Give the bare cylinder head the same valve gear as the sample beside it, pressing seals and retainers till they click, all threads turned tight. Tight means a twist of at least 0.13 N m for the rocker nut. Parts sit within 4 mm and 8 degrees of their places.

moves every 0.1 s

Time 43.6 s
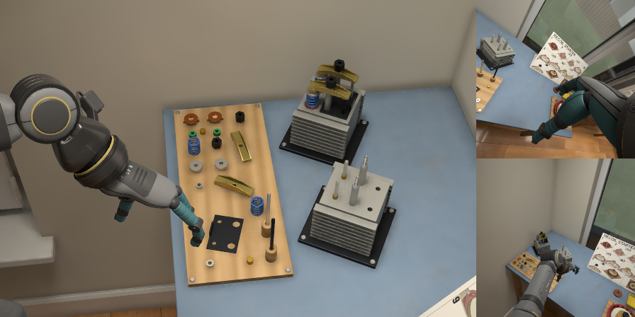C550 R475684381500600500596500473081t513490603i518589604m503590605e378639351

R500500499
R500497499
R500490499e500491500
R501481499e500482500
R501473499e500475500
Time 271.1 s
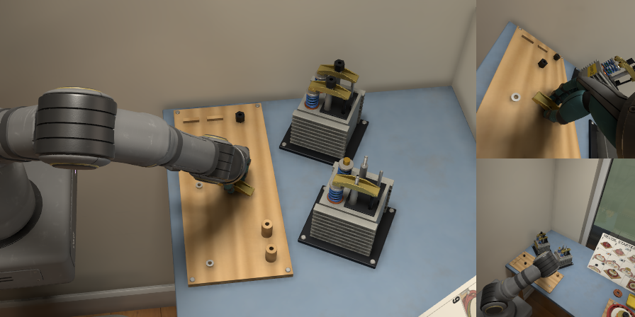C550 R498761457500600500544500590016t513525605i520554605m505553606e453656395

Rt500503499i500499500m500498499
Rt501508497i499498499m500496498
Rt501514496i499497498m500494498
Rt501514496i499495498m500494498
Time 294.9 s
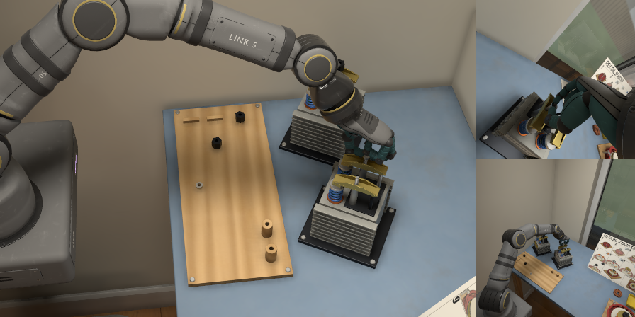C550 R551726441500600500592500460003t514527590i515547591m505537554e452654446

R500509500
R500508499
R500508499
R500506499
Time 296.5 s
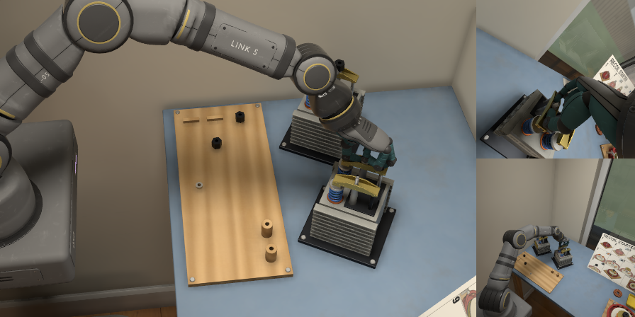C550 R551730441500600500592500460009t514523590i515552591m505537554e453655446

Rm500500505
Rm500499504
Rm500500504
hold
hold
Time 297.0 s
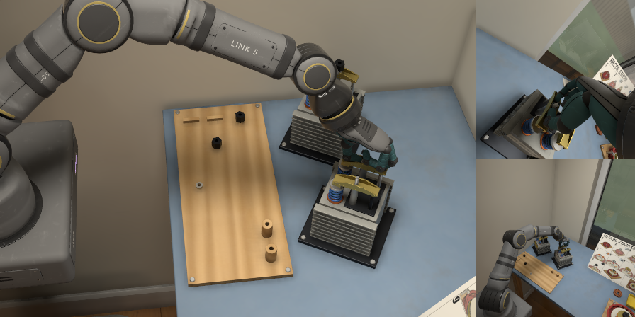C550 R551730441500600500592500460008t514525590i515554591m505537560e453655446

R500493500t500497500i500503500m500500502
R499487500
R495479500
R488478501
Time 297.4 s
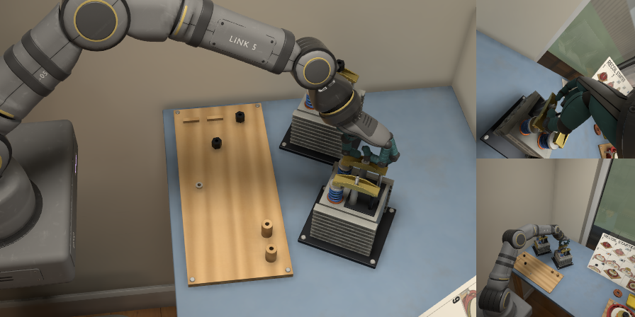C550 R551726442500600500592500460012t514522590i515557591m505536562e452654446

R475485504
R462498508
R453511510
R449519511
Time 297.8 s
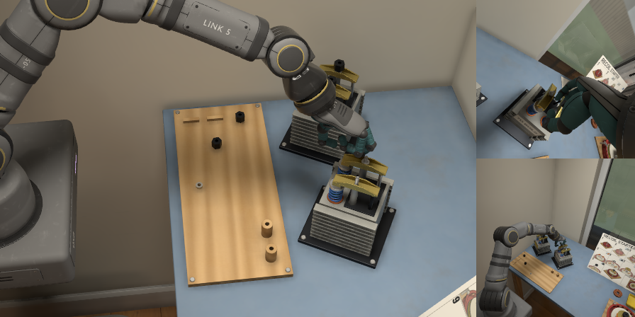C550 R539724444500600500592500460012t514522590i515557591m505537562e442645448

R448525510
R448528510
R449530510
R449530510
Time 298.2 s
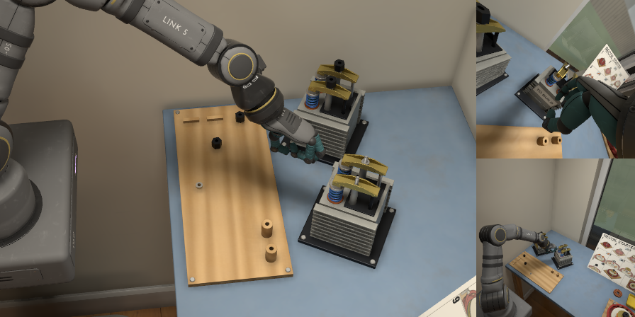C550 R521733448500600500592500460012t514522590i515557591m505537562e431642454

R449530510
R450530510
R451529510
R453528509
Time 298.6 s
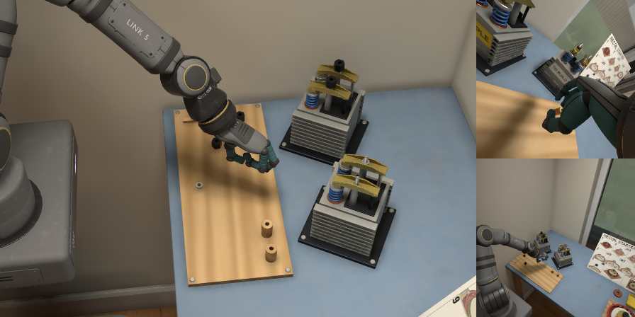C550 R503744452500600500592500460012t514522590i515557591m505537562e421643462

R457525508
R463522507
R469519506
R474516505
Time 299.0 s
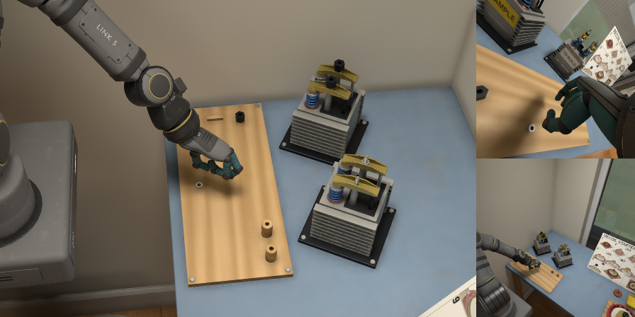C550 R488753455500600500592500460012t514522590i515557591m505537562e411647469

R480512503
R486508502
R492504501
R496502500
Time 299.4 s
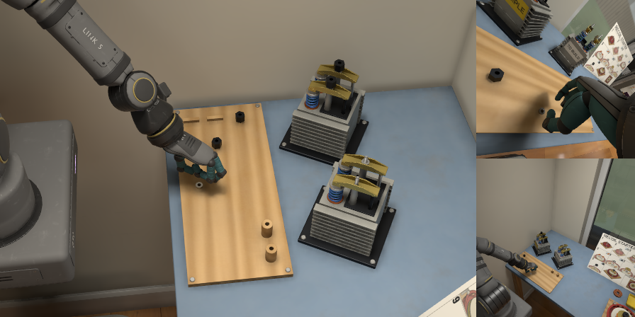C550 R482756456500600500592500460012t514522590i515557591m505537562e407650471

R499501500
hold
hold
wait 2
R501506499
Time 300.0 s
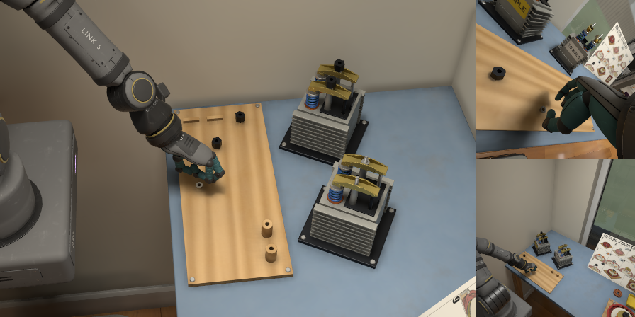C550 R482757457500600500592500460012t514522590i515557591m505537562e407650471

R501513499
R501518500
R500518500
R500515500
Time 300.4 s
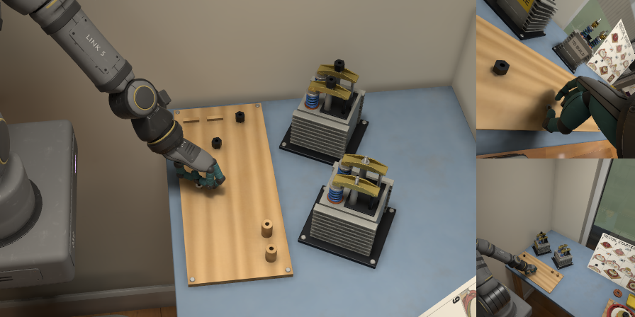C550 R482762457500600500592500460012t514522590i515557591m505537562e409654474

R500511499
R501506499
hold
hold
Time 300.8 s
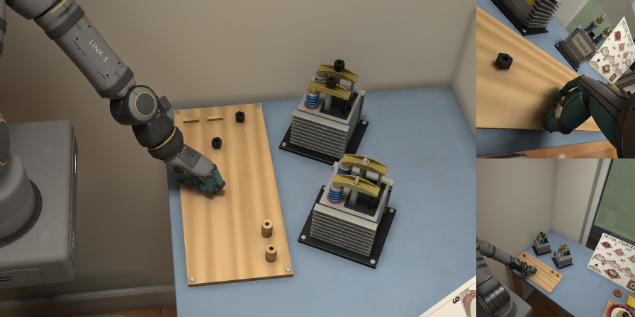C550 R482765457500600500592500460012t514522590i515557591m505537562e410656476

R500500499
hold
Rt500502500i500498500
Rt500505500i500496500
Ri500496500
Ri500496500
Ri500496500
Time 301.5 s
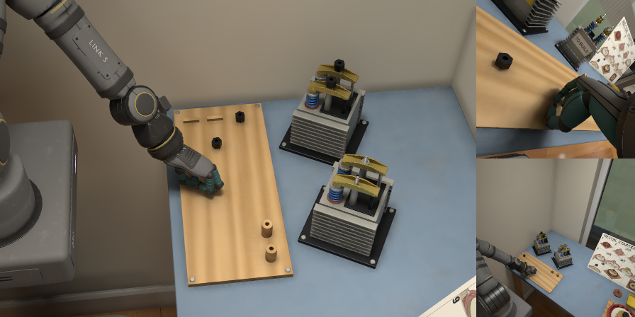C550 R482765457500600500592500460006t514527590i515553591m505536562e410656476

Rt500501500i500496500
Rt500501500i500496500
Rt500502500i500495500
Rt500503500
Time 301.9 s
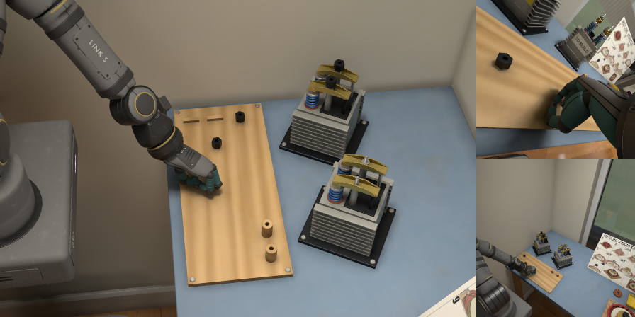C550 R482765457500600500592500460003t514527591i515549592m505536562e410656476

Rt500500499i500499499
Rt501502498i501498498m500500498
Rm500500497
Rt501504499i501496499
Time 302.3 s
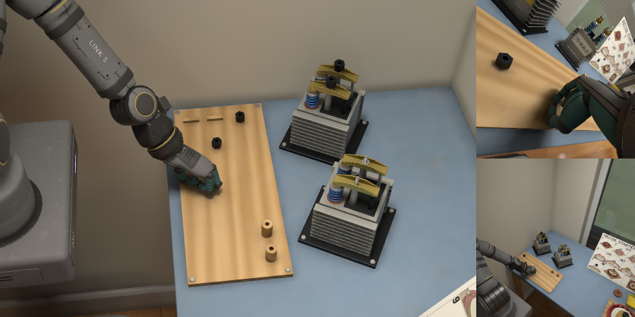C550 R482765457500600500592500460002t515528590i516548591m505537560e410656476

Rm500500497
Rm500500497
hold
Rm500500497
hold
